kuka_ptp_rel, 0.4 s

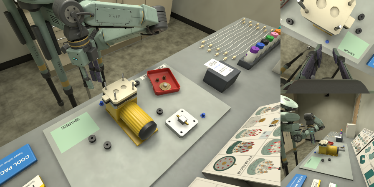R joints -29 111 52 125 58 108 59, 475 -197 138, 14 0 -99, 25 -97 4, 33. Torso joints 599. Base. Camera 879 -473 574, -38 56 -74, 81 58 2

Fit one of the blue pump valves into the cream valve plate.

PTP_REL {A1 -1.51, A2 -0.68, A3 4.50, A4 5.75, A5 4.30, A6 -5.09, A7 11.50}
GRIP(28.1)
